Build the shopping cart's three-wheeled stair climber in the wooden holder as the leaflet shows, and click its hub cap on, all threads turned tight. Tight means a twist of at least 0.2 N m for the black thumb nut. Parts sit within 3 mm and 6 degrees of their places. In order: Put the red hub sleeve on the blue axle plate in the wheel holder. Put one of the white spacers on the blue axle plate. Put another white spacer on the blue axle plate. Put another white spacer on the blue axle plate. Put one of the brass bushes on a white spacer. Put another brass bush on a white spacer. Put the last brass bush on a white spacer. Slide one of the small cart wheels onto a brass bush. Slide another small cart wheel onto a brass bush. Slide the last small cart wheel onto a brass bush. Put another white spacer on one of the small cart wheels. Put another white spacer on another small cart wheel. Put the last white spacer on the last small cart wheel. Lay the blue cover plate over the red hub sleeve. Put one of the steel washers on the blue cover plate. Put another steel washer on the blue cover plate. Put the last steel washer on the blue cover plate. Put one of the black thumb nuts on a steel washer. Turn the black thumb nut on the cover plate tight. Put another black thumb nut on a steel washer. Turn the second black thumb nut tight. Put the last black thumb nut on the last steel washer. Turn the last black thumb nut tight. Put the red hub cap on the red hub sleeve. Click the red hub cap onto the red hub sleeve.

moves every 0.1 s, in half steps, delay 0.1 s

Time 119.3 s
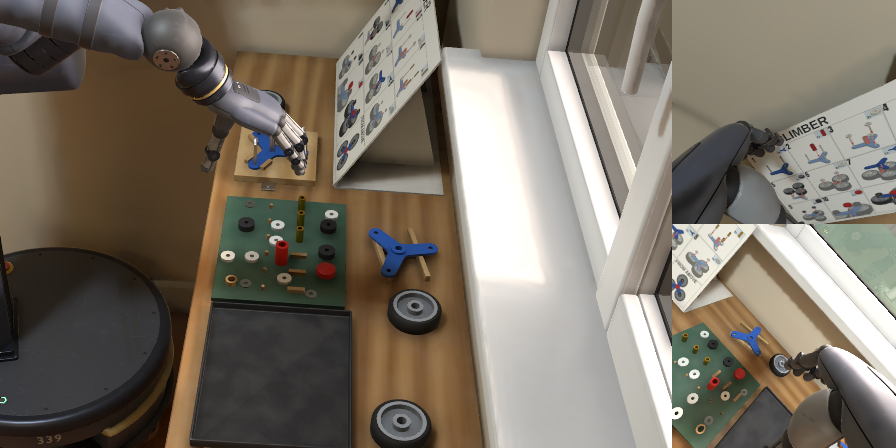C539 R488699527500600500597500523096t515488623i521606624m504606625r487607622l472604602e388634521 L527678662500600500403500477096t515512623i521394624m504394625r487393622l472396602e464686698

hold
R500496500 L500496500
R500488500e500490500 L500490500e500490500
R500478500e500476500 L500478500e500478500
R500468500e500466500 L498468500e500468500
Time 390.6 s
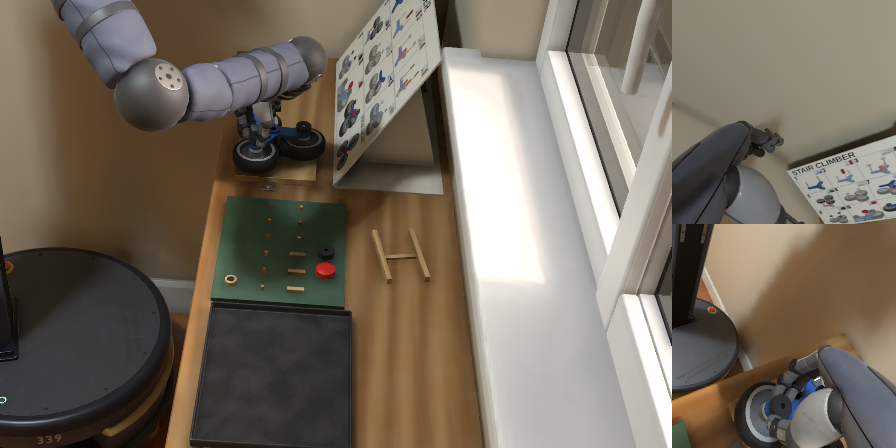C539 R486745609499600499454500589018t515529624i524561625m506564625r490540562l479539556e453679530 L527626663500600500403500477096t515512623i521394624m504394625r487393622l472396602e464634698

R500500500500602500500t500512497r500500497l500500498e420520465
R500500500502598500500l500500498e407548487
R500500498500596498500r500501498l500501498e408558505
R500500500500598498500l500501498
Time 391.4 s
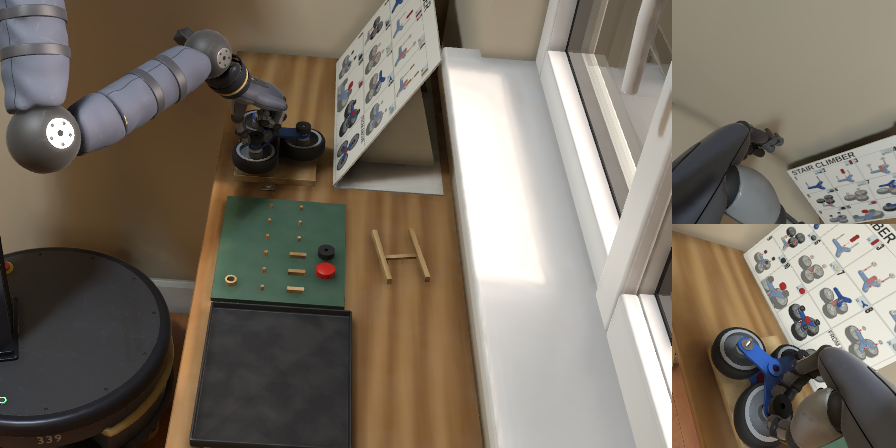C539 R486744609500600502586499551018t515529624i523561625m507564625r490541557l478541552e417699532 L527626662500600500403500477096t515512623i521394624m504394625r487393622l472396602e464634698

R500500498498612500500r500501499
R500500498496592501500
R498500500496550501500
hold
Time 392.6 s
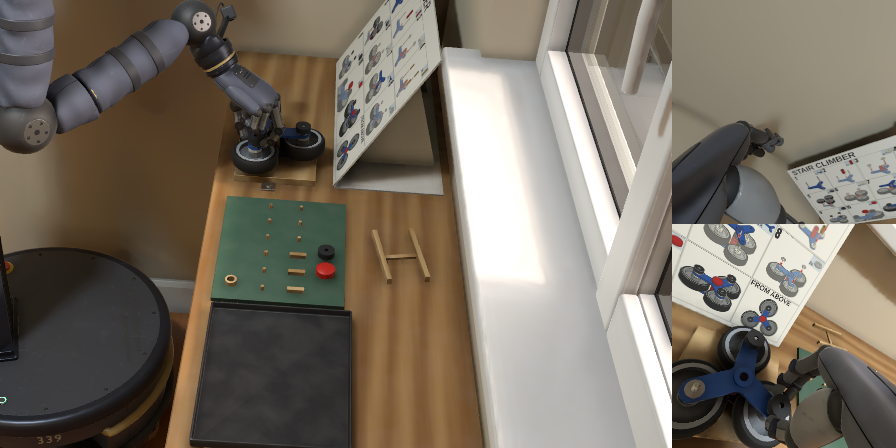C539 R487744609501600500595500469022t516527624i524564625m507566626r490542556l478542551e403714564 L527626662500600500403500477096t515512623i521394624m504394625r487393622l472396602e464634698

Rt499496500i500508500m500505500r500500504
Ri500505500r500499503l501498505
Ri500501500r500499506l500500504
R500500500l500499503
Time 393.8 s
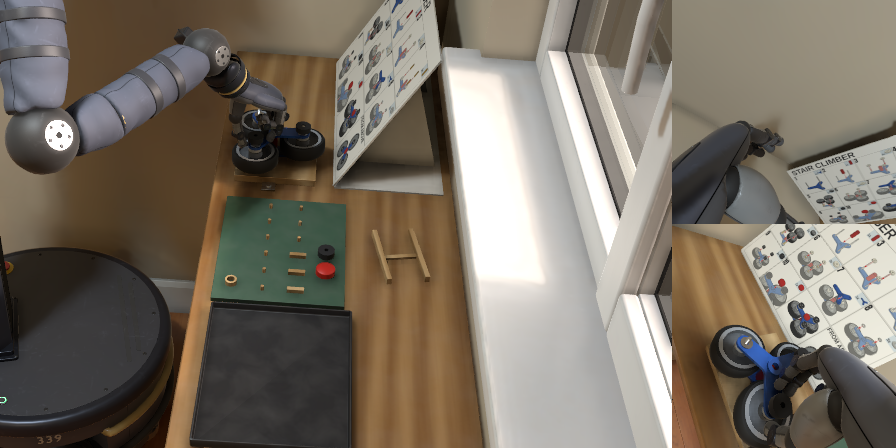C539 R486745609500600500575500566035t515522624i524572625m507572626r490540566l478540559e422695528 L527626662500600500403500477096t515512623i521394624m504394625r487393622l472396602e464634698

R502498498502406502500
R502498498502406502500
R502498500502406502500
R500498502502402500500
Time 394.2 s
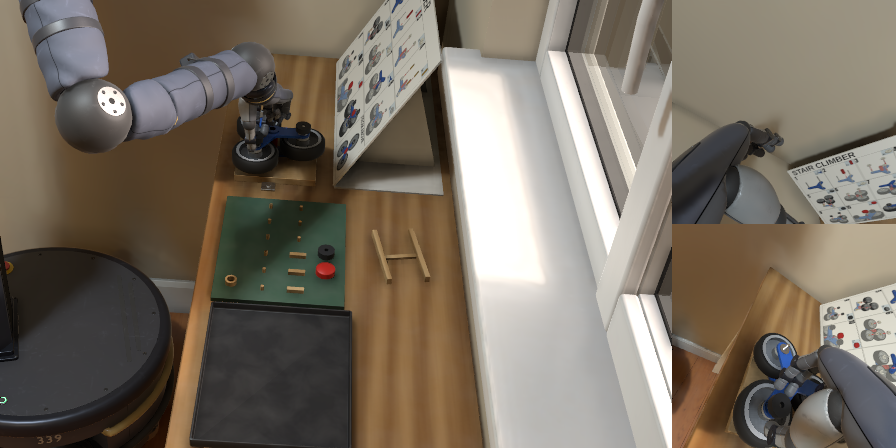C539 R487745608500600499514501599035t515522624i524572625m507572626r490540566l479540559e440681522 L527626662500600500403500477096t515512623i521394624m504394625r487393622l472396602e464634698

R498498502500394500500
R498498502500388502500
R500498502500388502500
R500498502500416500500
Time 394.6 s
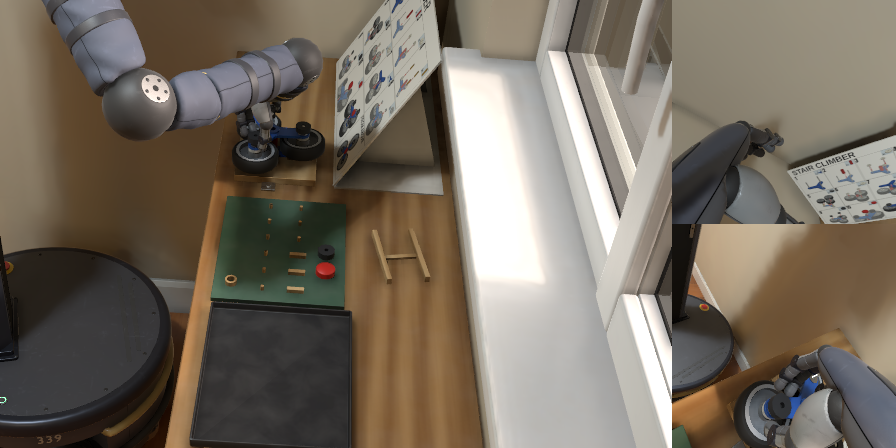C539 R486744608500600500441500581035t515522624i524572625m507572626r490540566l479540559e453683533 L527626662500600500403500477096t515512623i521394624m504394625r487393622l472396602e464634698

R500498500498460500500
R500500498
hold
R500500500500500500500
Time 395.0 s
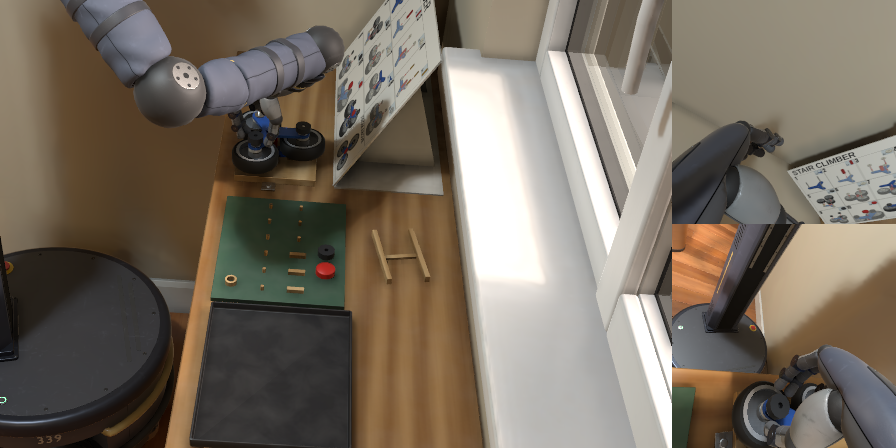C539 R487744609500600500415500553035t515522624i524572625m507572626r490540566l479540559e460683541 L527626663500600500403500477096t515512623i521394624m504394625r487393622l472396602e464634698

hold
R500500502500494500500t500505500i500495500m500494500
R500500500500466500500
R498500500500440500500i500494500m500494499
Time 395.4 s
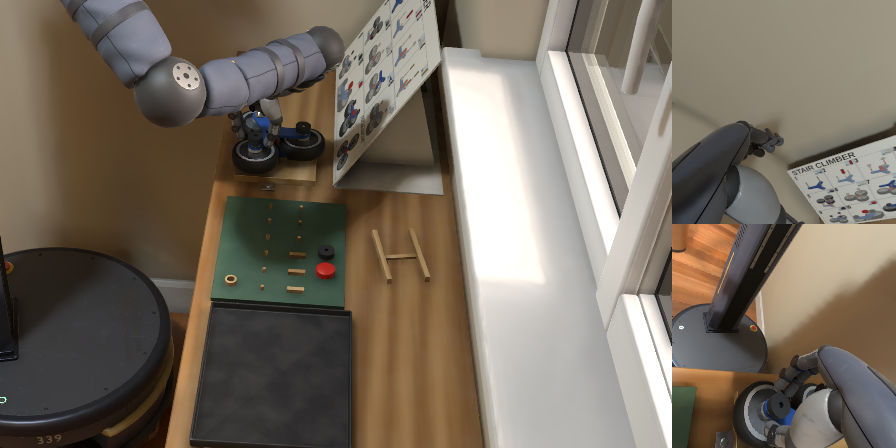C539 R487744609499600500415500552032t515523624i524571626m507571626r490540566l479540559e460683541 L527626662500600500403500477096t515512623i521394624m504394625r487393622l472396602e464634698

R500500502500428500500t500504500i500494500m500494499
R500500502500424500500i500494500m500494500
R500500502500424500500t500501500i500494500m499500500e538478541
R500500502500442498500t499503499i500498499m499499499e542460527
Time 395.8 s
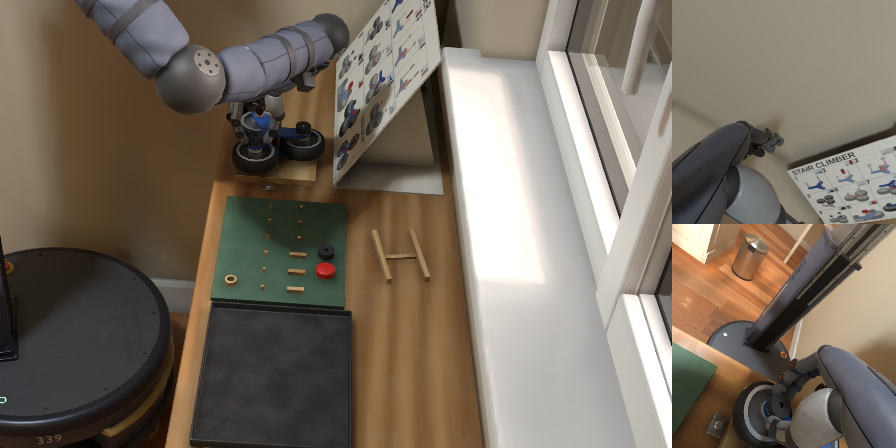C539 R487744609500600500400500505021t516527624i524563626m507563626r490540566l479540559e466683550 L527626662500600500403500477096t515512623i521394624m504394625r487393622l472396602e464634698

R500500500500510498500t499509497i499497498m500497498r500500498l500500499e519468489
R500500500500576500500t499513497i499495498m500494498r500500497l500500497
R500500500500608502500t500510497m500495498r500500497
R500500500500614500500t501508498r500500497l501500498
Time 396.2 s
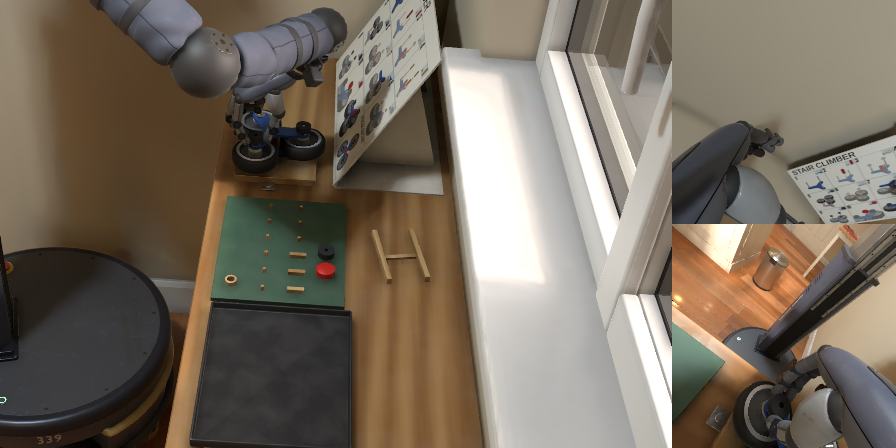C539 R487745609500600500400500507019t515529624i524563625m506564625r490540565l479540558e469678549 L527626663500600500403500477096t515512623i521394624m504394625r487393622l472396602e464634698

R500500500500612500500r500500497l501501498
R500500500500612500500t501509498r500500497l501501498
R500500500500612498500t502511497m500494498r500500497l500500498
R500500500502610498500t502512497i499494498r500500497l500500498
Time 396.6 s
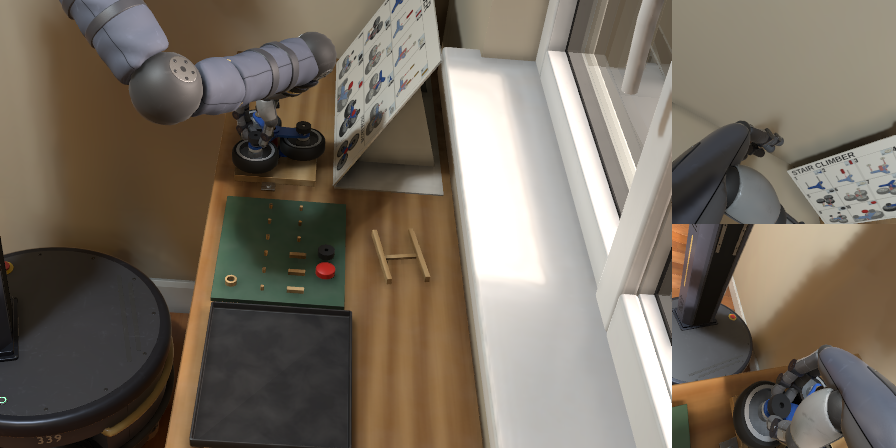C539 R487745609499600499438500578019t515529624i524562625m506563625r490540561l479540555e457678533 L527626662500600500403500477096t515512623i521394624m504394625r487393622l472396602e464634698

R500500498502606498500t502513497m499493498l500500498
R500500500500600500500r500501498l500501498e432510463
R499500504502598500500i498494498e411550486
R499500504502600500500r500501499l500501499e396576508
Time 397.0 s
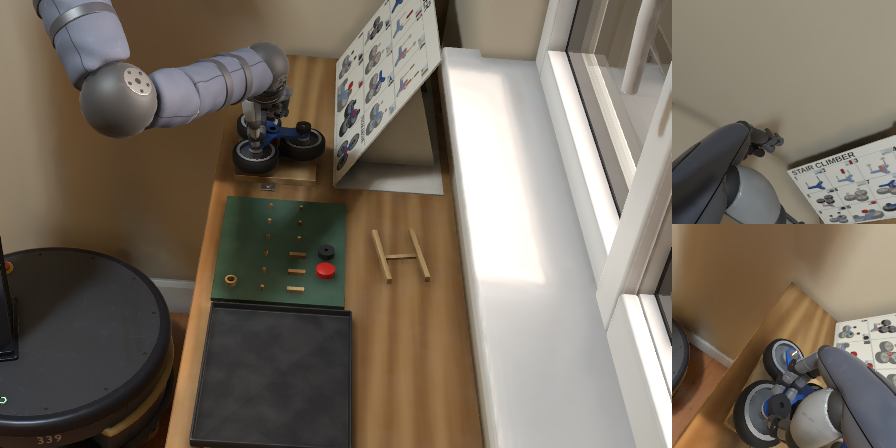C539 R487745609500600499511501599018t515529624i524562625m506563625r490540558l479541552e444677521 L527626662500600500403500477096t515512623i521394624m504394625r487393622l472396602e464634698

R498500500500604500500
R500502500498610500500r499501499e397596561
R502502500498614498500
R502500500498614498500
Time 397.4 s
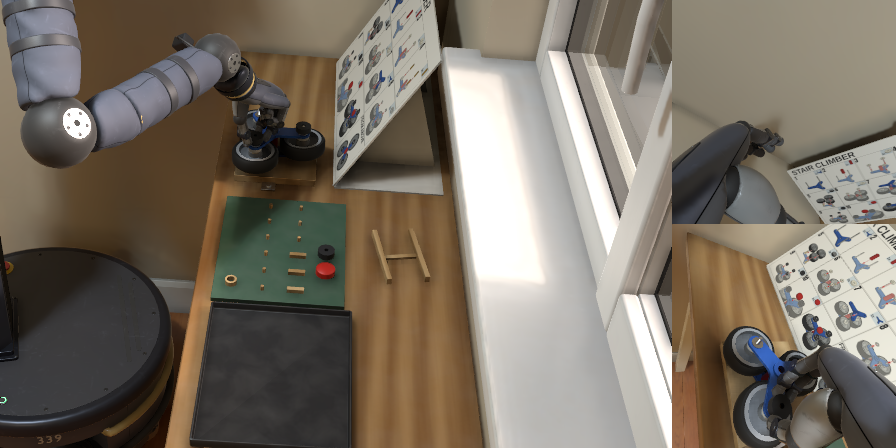C539 R486745609499600501576500565018t515529624i523562625m506563625r490541557l478542551e423694527 L527626662500600500403500477096t515512623i521394624m504394625r487393622l472396602e464634698

R500500500498614500500r500501499
R500502502498614500500
R498500502498586500500
R498500502498540500500e496516557
